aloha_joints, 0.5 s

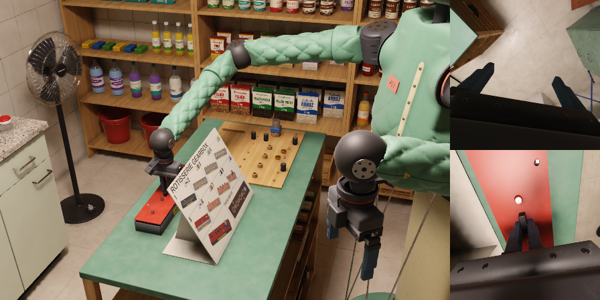R joints 75 47 -97 84 -99 71 -14, 853 -348 68, 0 -1 -100, 79 -61 0, 12. L joints 116 76 -105 102 98 -98 26, 694 581 486, 0 0 -100, 0 100 0, 110. Torso joints 888. Base. Camera 1138 1199 1135, -27 -82 -50, -94 33 -3
[2.023, 1.333, -1.831, 1.784, 1.708, -1.718, 0.448, 1.00, 1.314, 0.820, -1.701, 1.458, -1.726, 1.232, -0.242, 0.11, 0.888, 0.000, 0.000, 0.000]

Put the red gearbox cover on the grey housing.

[2.023, 1.333, -1.831, 1.784, 1.708, -1.718, 0.448, 1.00, 1.305, 0.815, -1.702, 1.447, -1.729, 1.225, -0.245, 0.22, 0.888, 0.000, 0.000, 0.000]
